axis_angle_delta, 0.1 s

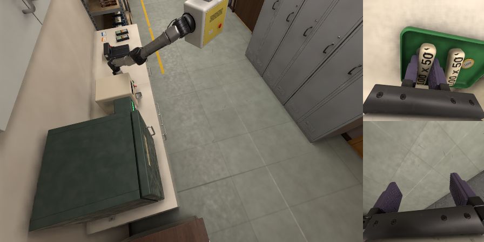R 465 -474 233, 0 1 -100, 27 -96 -1, 94. L 511 621 95, -3 0 -100, -100 3 3, 23. Base. Camera -699 1027 1161, 35 -35 -87, -75 -66 -4

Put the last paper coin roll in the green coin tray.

right position: 0.0 0.0 0.0
left position: 0.0 0.0 -0.2; rotation: 0.97 0.17 -0.16 0.1; gripper: 0.0
base: 0.0 0.0 0.0
